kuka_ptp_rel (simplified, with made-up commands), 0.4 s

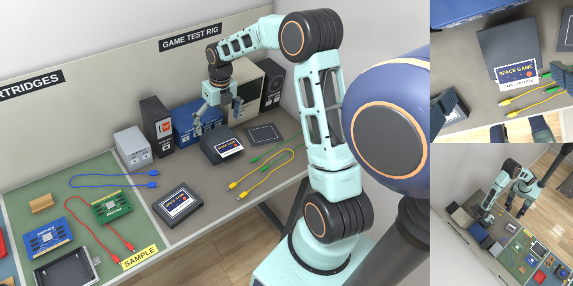R joints 26 33 11 97 -8 51 2, 517 -156 167, -1 0 -100, -24 -97 0, 138. Torso joints 437. Base. Camera -37 451 965, 46 -50 -73, -71 -70 3

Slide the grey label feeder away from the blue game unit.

PTP_REL {A1 0.78, A2 7.46, A3 -1.49, A4 -3.21, A5 -0.37, A6 -4.54, A7 -0.67}
